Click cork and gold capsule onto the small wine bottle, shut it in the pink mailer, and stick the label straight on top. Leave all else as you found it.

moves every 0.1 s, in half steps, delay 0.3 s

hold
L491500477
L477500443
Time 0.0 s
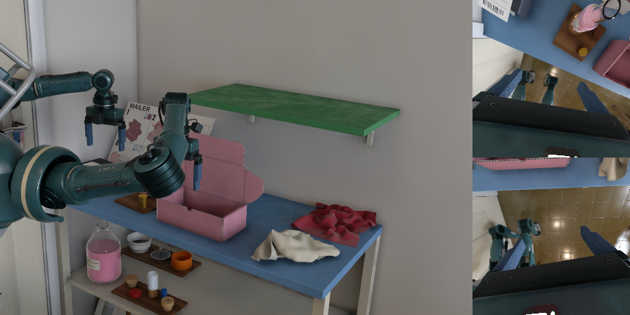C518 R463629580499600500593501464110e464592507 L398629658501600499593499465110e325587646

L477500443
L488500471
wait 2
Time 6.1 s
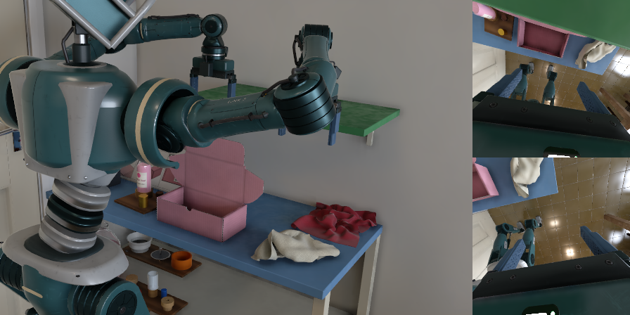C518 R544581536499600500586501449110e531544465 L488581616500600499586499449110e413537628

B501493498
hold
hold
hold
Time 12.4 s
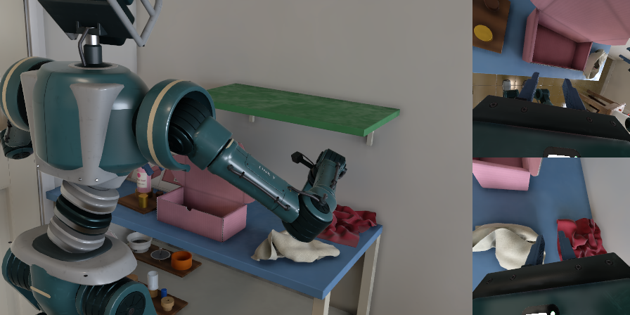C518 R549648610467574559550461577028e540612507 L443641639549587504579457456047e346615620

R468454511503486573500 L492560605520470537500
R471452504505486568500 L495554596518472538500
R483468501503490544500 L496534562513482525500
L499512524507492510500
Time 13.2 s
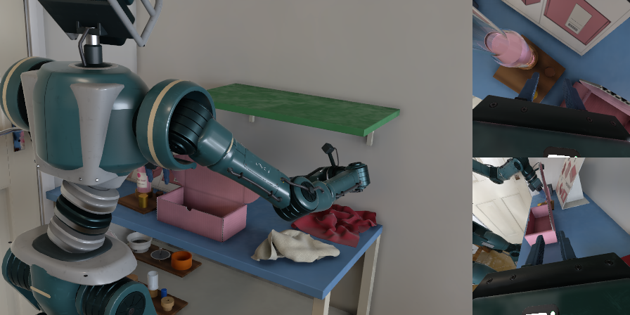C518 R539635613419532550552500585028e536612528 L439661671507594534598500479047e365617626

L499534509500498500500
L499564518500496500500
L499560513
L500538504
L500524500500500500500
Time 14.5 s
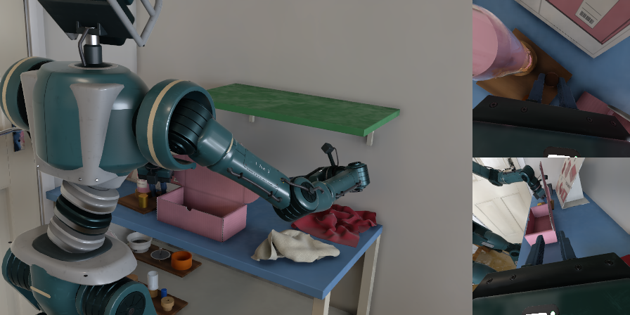C518 R539636613420533550553500585028e536612528 L439675674506594534598500481026e367621623

L497450499
L490420496
L479398492e475466524
L478382494
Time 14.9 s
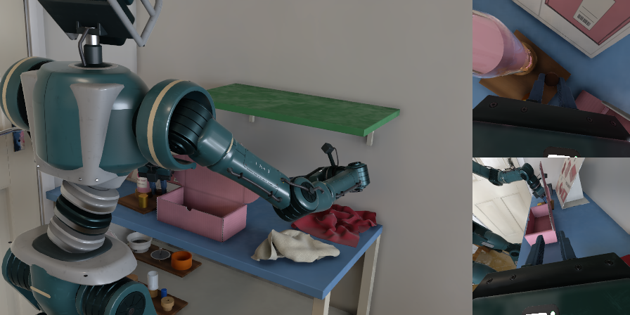C518 R539636614420533550553500585028e536612528 L439667673507594534598500481026e367620624

L481382501
L479382511498498501500
L473388522
L456408545
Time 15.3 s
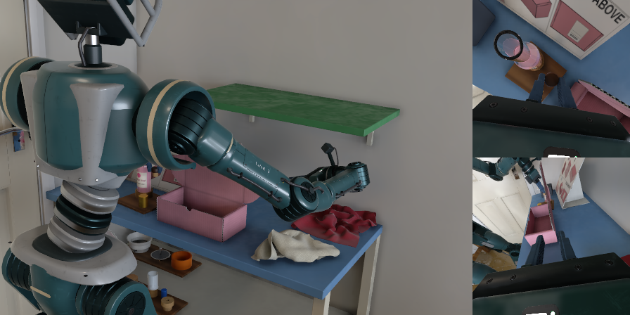C518 R539636613420532550553500585028e536612528 L435645672507594534598500481026e362612629

L444434556
L460470539
L487498514
R502500499 L501510502
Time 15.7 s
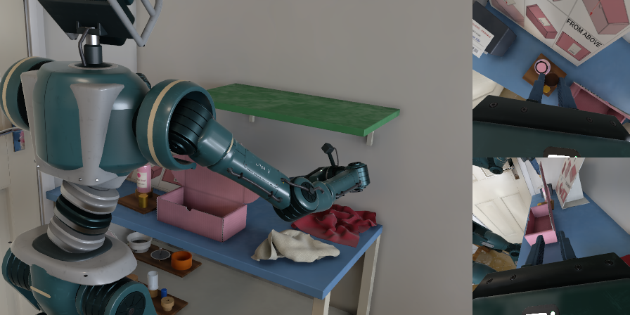C518 R539636614420532550553500585028e536612528 L424624682507594533598499482026e359603634

L502508499
L500506500
hold
hold
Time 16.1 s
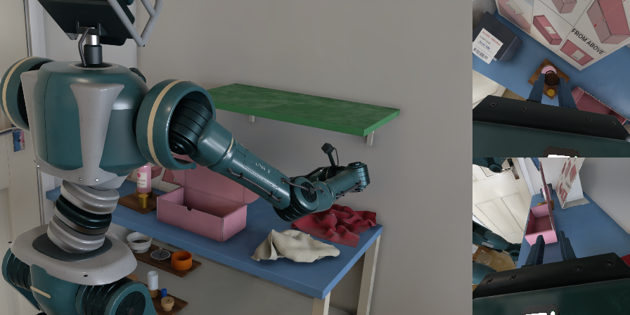C518 R539636613420533550553500585028e536612528 L424626682506594533598500482026e358603634

hold
L500510500
L500522500
L500526500
L500524500
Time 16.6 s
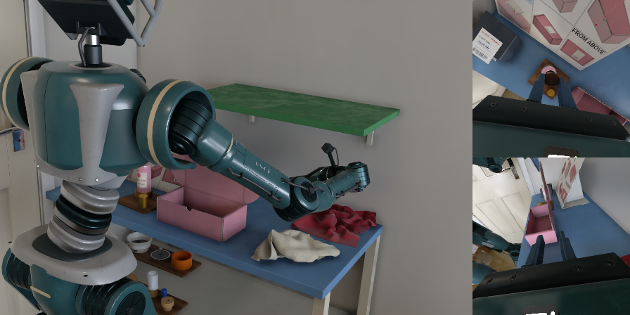C518 R540635613420533550553500585028e536612528 L424627682506594533598500482026e358603633

L500524500
L500524500
L500524500
L499522498
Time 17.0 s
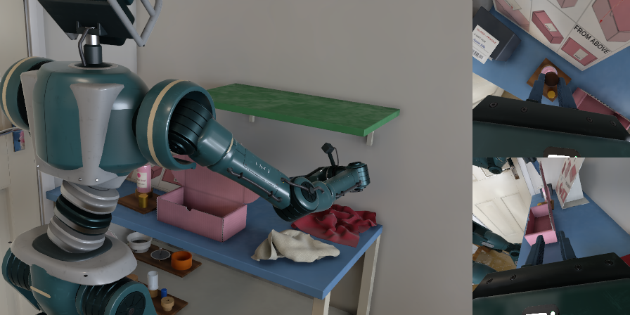C518 R540635613420533550553500585028e536612528 L424633682506594533598500482026e357605632

L499522498
L499520498
L499506498
L499492498
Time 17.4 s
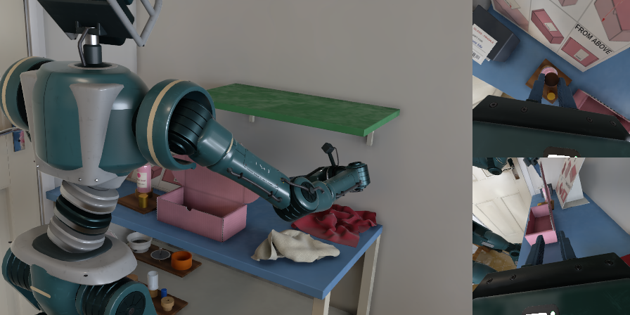C518 R539635613420532550553500585028e536612528 L424634683507593535598499482026e357606631

L500488500
L500486500
hold
hold
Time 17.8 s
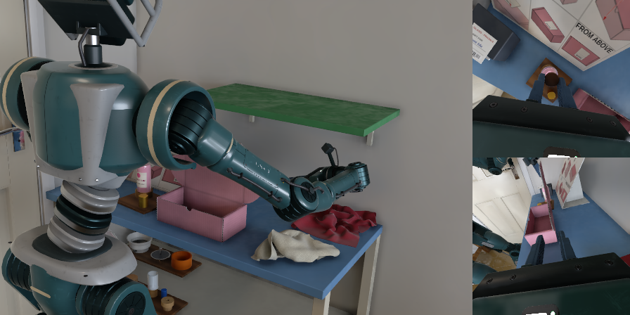C518 R539636614420533550553500585028e536612528 L424633683506594533598500482026e357606632

hold
L500502500
L500508500500500500521
hold
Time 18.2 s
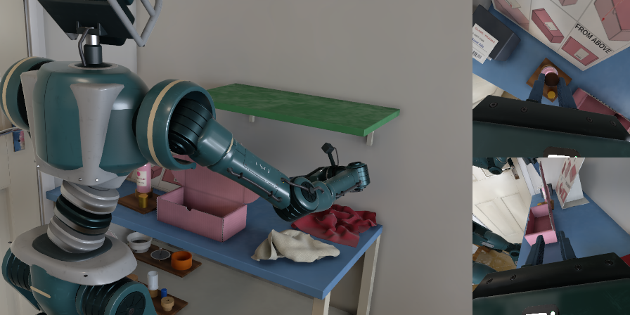C518 R539635614420533550553500585028e536612528 L424632683506594533598500482026e357606632

hold
hold
L500500494
L494496470e483496496
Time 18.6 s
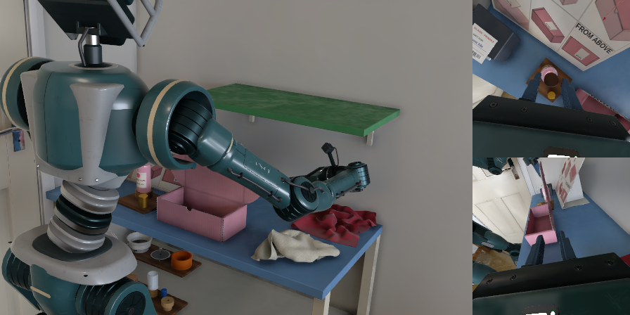C518 R540635613420533550553500585028e536612528 L424633683506594533598500482047e357606632

L491498447500498500504
L498532444496488500500
L509572450489476500500
L515594454487472501500
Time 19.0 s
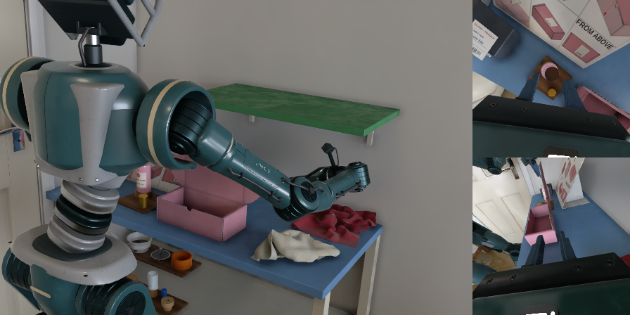C518 R539635613420532550553500585028e536612528 L423633675506594533599500483051e354606631

L515596454487470501500
L514594455489470500500
L514588457489472500500
L509560470491482499500
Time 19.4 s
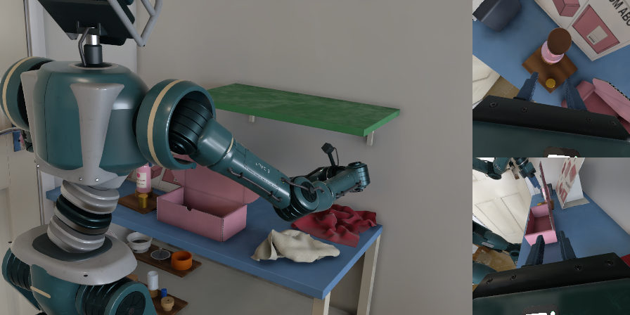C518 R539635613420533550553500585028e536612528 L426653665499597525600500505051e357615626

L505526485496492500500
hold
hold
hold
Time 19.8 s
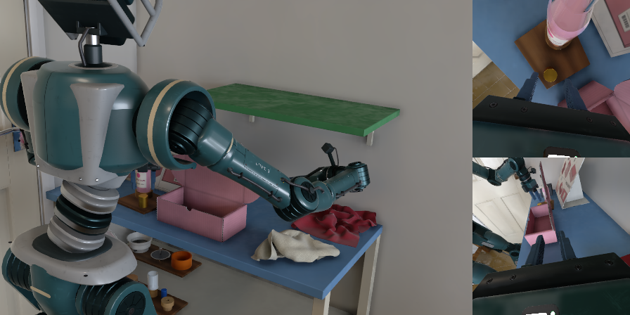C518 R539636613420533550553500585028e536612528 L428663660497598520599500516051e361621621

L499538498
L498570496
L498562496
L500532500
L500512500
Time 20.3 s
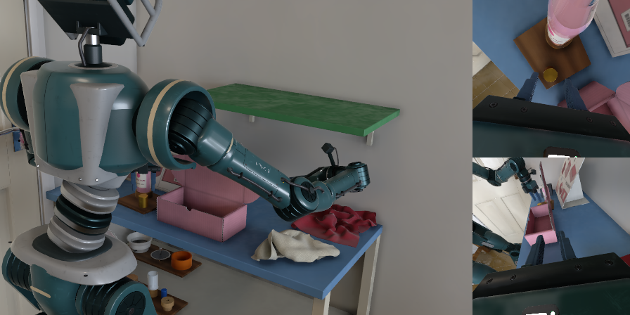C518 R540636613420533550553500585028e536612528 L427669660496598520599500516051e361623619

L500504500
hold
L500500500500500500460
L500500500500500500460
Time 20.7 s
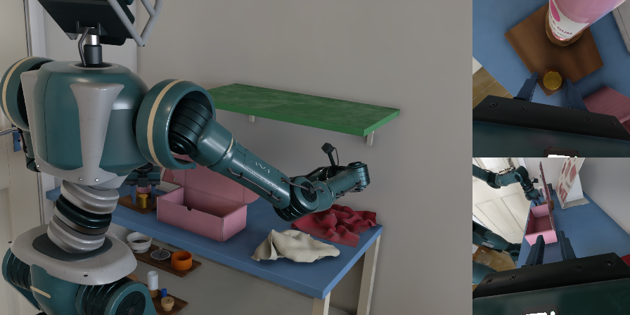C518 R540635613420533550553500585028e536612528 L427676659496598520599500516051e361624618

L500500500500500500460
L500500500500500500461
hold
hold
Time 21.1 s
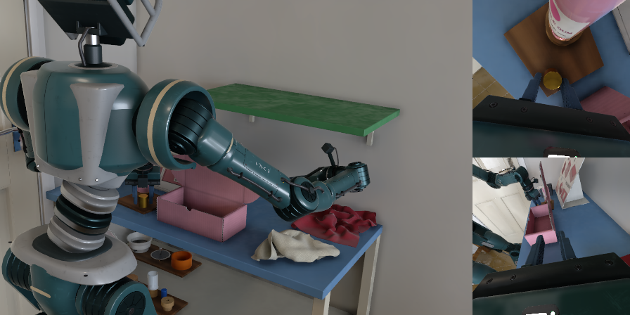C518 R540636613420533550553500585028e536612528 L427676659496598520599500516031e361624618

L500496500
L500476500e493490509
L499452503
L497426512
L497408523500500500500
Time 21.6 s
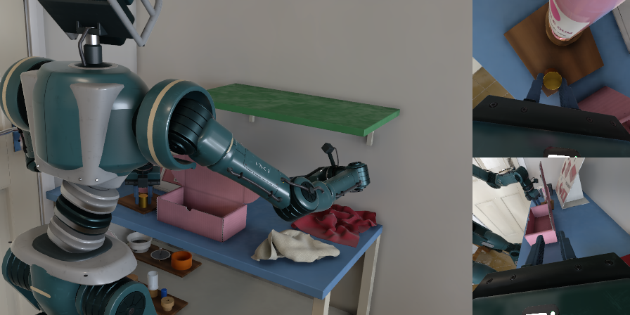C518 R539636613420533550553500585028e536612528 L427675659496598520599500516030e360623619

L496398526
L496398521e508462534
L497396519e502444545
L495398519e496426552
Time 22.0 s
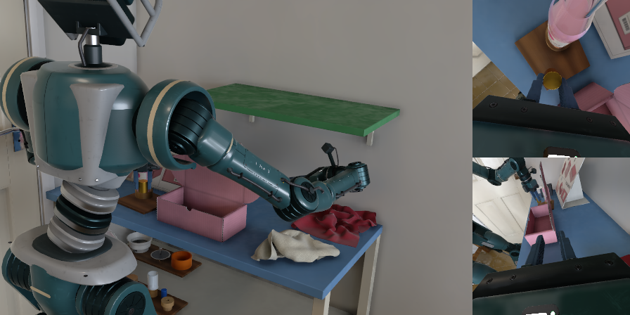C518 R539635613420532550553500585028e536612528 L427658663497598520599500516030e361618624

L493402529e492416549
L491408541e496412543
L490428563e497418534
L487454577e505446522
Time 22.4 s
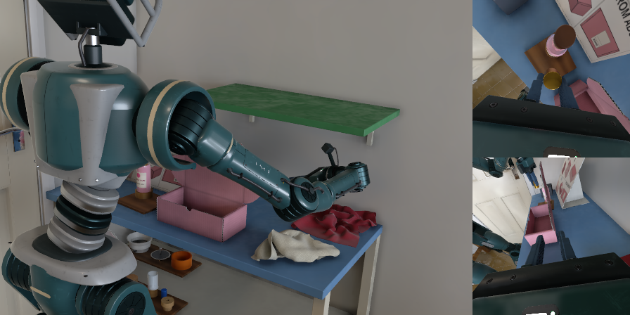C518 R539636613420533550553500585028e537612528 L426635667497598521599500516030e360603634

L490482554e505474511
L497504519
L501510502
L499508498
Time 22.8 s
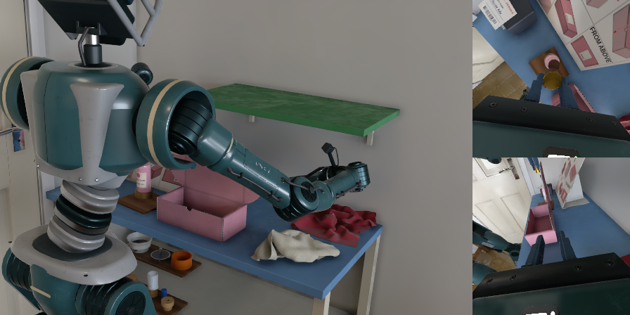C518 R539636614420533550553500585028e536612528 L423622681497598520599500516030e360591640

hold
L500502500
hold
hold
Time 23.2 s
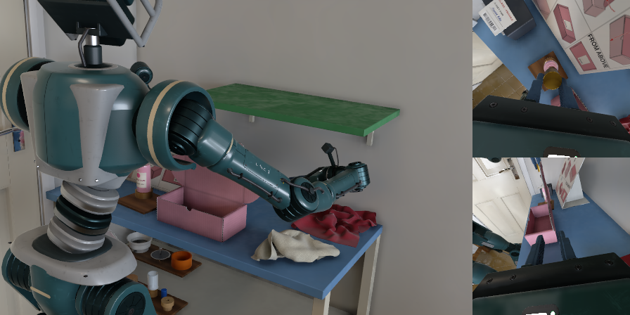C518 R539635613420533550553500585028e537612528 L423623681497598520599500516030e360591639

L504504500
L507508501
L507512501
L503512501
L500516500
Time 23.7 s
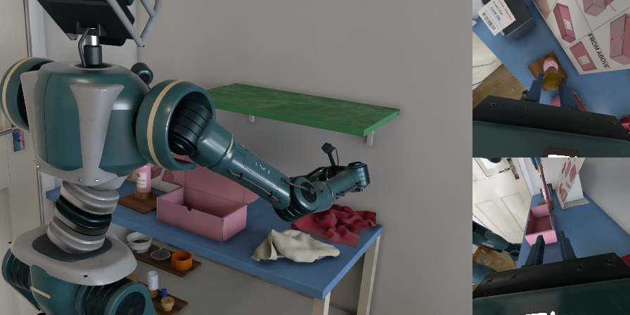C518 R540636613420533550553500585028e537612528 L424624681497598520599500516030e361591639

L499522498
L499532498
L500536500
L500536500
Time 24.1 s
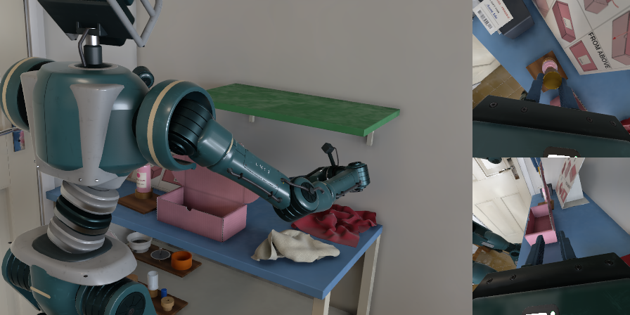C518 R539635613420533550553500585028e537612528 L424628681497598520599500516030e361593639

L500532500
L500526500
L500522500
hold
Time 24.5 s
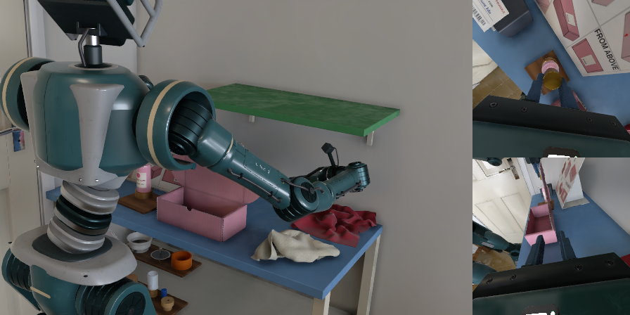C518 R539635613420533550553500585028e537612528 L424636681497598521599500516030e360596638

L499516498
L499504498
L500490500
L501486502
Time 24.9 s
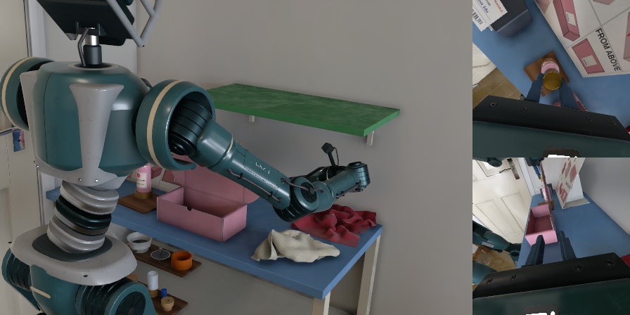C518 R539635613420532550553500585028e537612528 L424636681497598521599499516030e360596637

L500486500
L499492498
hold
hold
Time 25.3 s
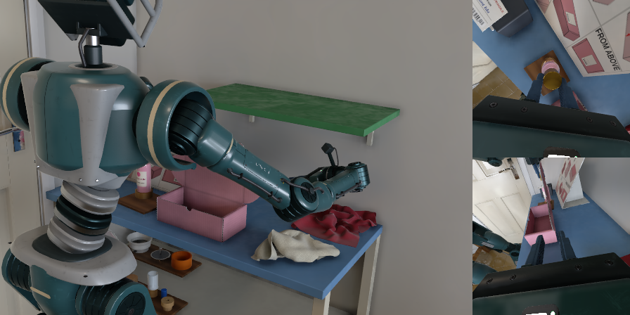C518 R539636614420533550553500585028e537613528 L424634681497598520599500516030e360596638

hold
L500502500
L500508500500500500521
hold
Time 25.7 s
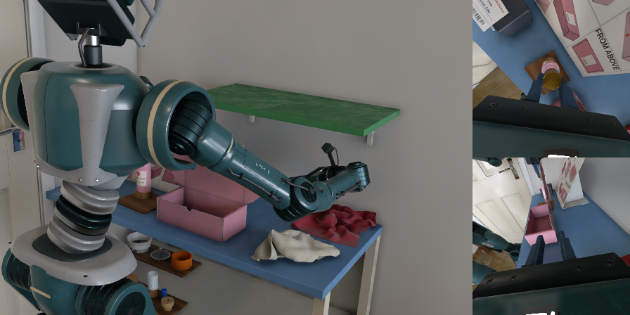C518 R540635614420533550553500585028e537612528 L424634681497598520599500516030e360596638

hold
hold
L502502495
L505496472
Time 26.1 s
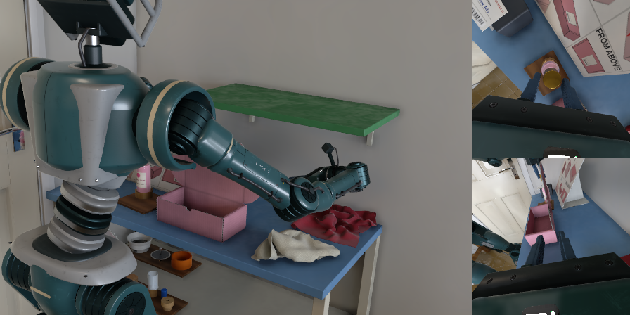C518 R540635613420533550553500585028e537612528 L424635681497598520599500516051e360596638

L507494449504500500525
L503508462525500502500
L498530486546502507500
L498538496554506505500
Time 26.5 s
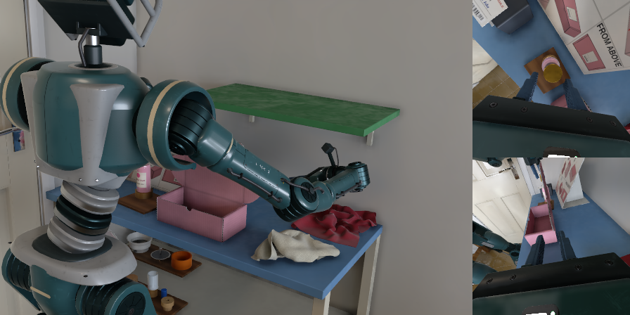C518 R540636613420532550553500585028e537612528 L426634675497597524599499516061e359597637

L498536496557506506500
L498532496557506506500
L500532496557506506500e497526484
L500532496556506504500e504528483
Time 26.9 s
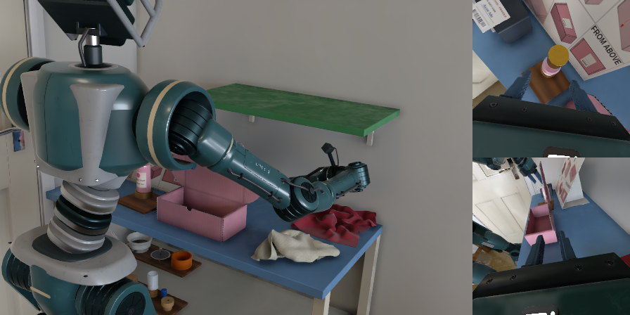C518 R539635613420532550553500585028e537612528 L425641674493582557599499513076e354601633

L500530494559506506500e509534481
L499528492559504506500e516538480
L501526491554504505500
L501516493538504503500
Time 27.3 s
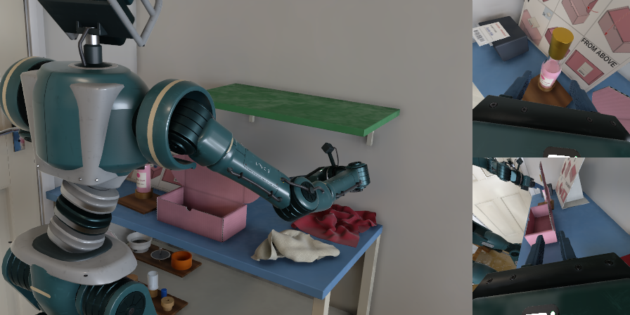C518 R540635613420533550553500585028e536612528 L425648673493551586600499509076e355608629

L501506497518502501500
hold
hold
hold
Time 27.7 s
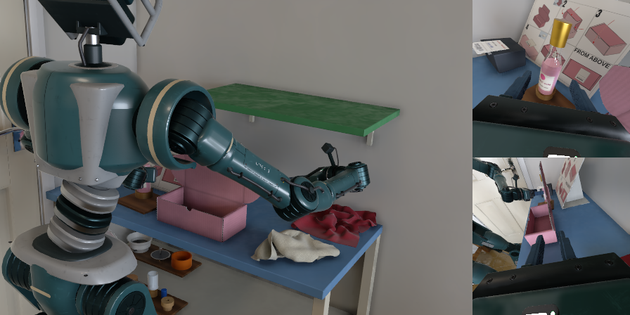C518 R539636613420533550553500585028e536612528 L425652671494525597600500506076e358614626

hold
hold
L498500501
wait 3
L496510543
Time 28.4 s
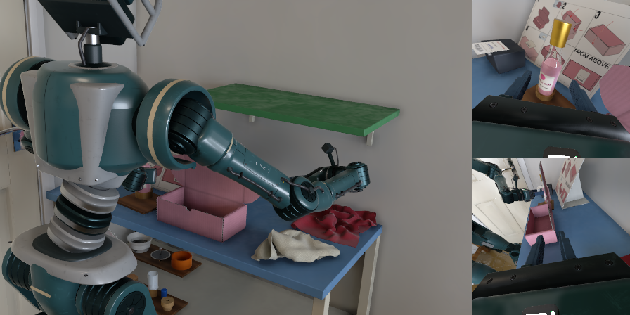C518 R539636613420533550553500585028e536612528 L425652671494524597600500507076e358614626

L493518581
L493516575
L496510543500502500460
L500504520500502500460
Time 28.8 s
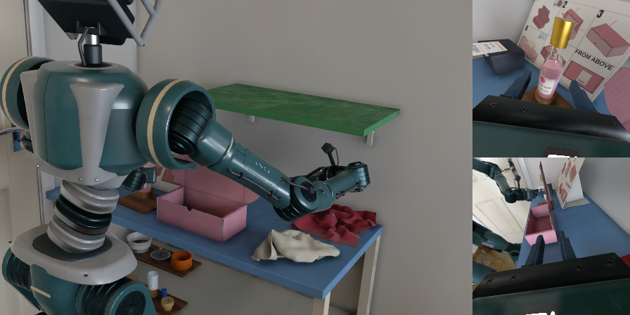C518 R539635613420533550553500585028e536612528 L424654680493524597600500507076e358613627

L500500506500500500460
L500500500500500500460
L500500500500500500460
L499500498500500500490
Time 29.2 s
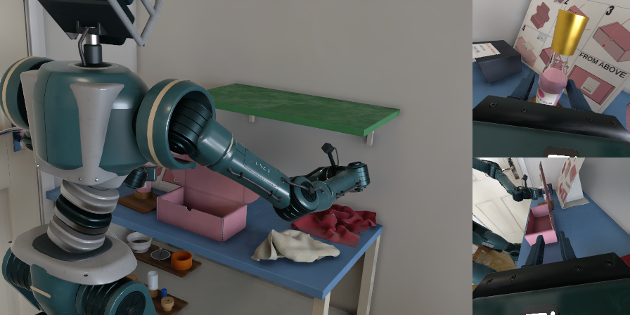C518 R539636613420533550553500585028e536612528 L423655686494524597600500506049e358612628

L500498500500500500490
L500480500500500500490e495488509
L500456500e490478513
L500434500e486474513
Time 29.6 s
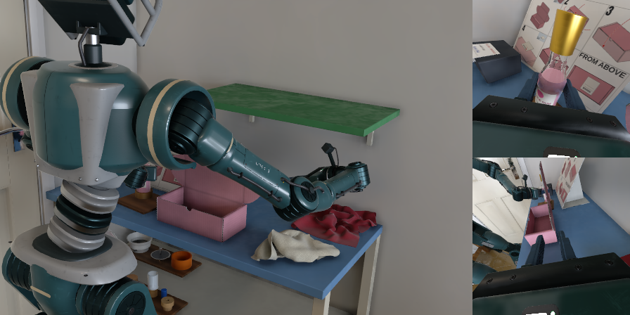C518 R540636613420533550553500585028e536612528 L423655686494525597600500506048e358612628

L502428495499502503500e483472511
L514452470493516518500e482474510
L527482445486532534500e483476507
L537498432480540541500e488478507
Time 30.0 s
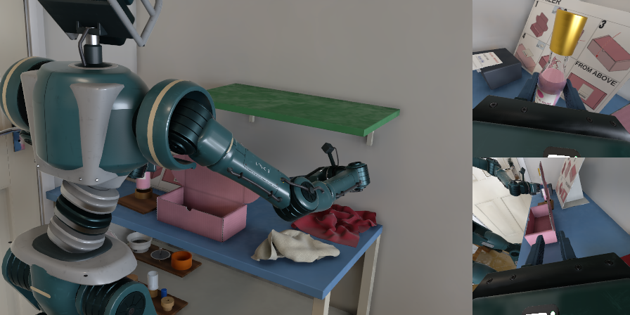C518 R539635614420533550553500585028e536612528 L423644685495525597600501505048e355607630

L539500433479540542500e496478510
L541500437479540542500
L541500439479542544500
L545502442479542544500
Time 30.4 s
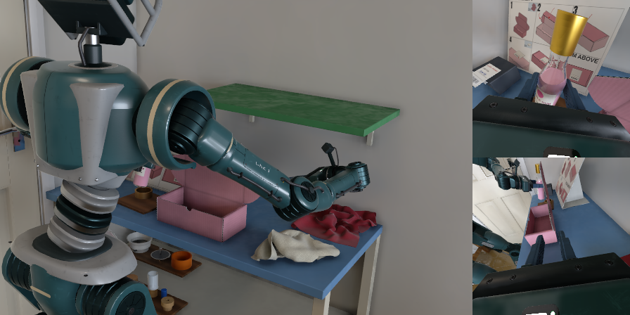C518 R540636613420533550553500585028e536612528 L431642671512542590592530473048e352602632

L548502443479542542500
L548502449480540541500e540480522
L549502451480540541500e549478523
L549504456479540544500e557480522
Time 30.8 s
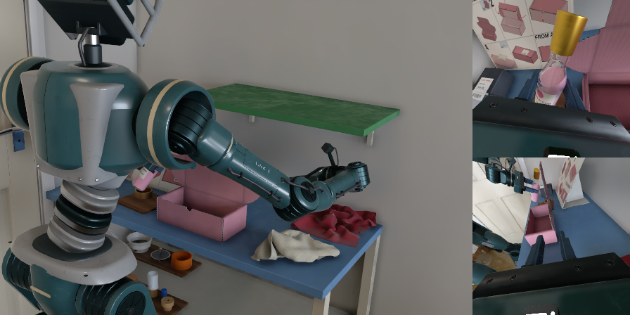C518 R539636614420533550553500585028e536612528 L440642660522559578569547445047e356598635

L549506457479540544500e564480518
L553510460479540542500
L554510464479542542500
L556512468479542544500
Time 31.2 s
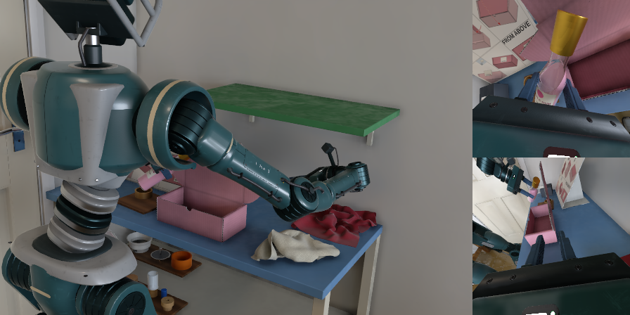C518 R539636614420533550553500585028e536612528 L451644650521577560532553421047e368594640

L555514470479540544500
L556518474479540542500
L558520478480542541500
L559524481481542543500
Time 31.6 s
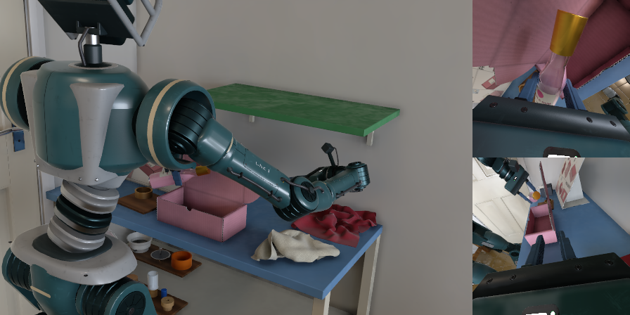C518 R539636614420533550553500585028e536612528 L465647642507592538485539409047e386591641

L554526484482538540500
L535516491489524524500
L514504498496510510500
L503500501
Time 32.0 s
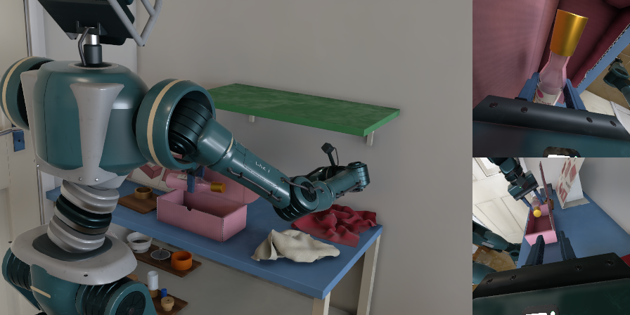C518 R540636614420533550553500585028e536612528 L476653638490596526453518413047e408590636

hold
hold
hold
L499528492
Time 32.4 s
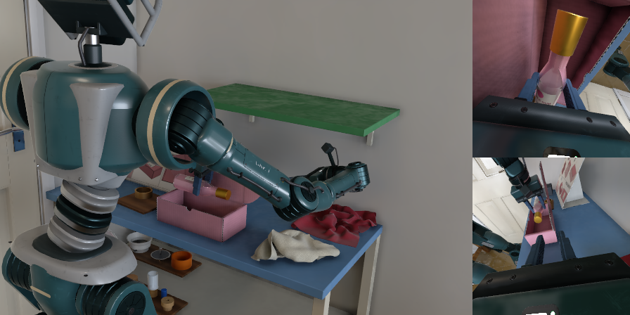C518 R539636614420533550553500585028e536612528 L478654637486596524449514415047e411590634

L498560486500502500500
L499574487
L501570497
L500560500e511524485
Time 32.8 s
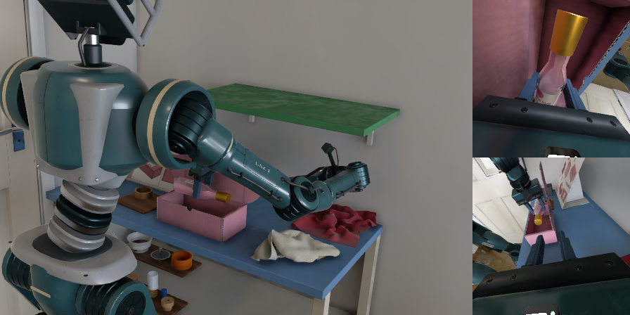C518 R540636613420533550553500585028e536612528 L477660636487596524448514416047e412593633

L501546502e509512490
L501526502e506510493
L500516500500500500514e504508494
L499506498
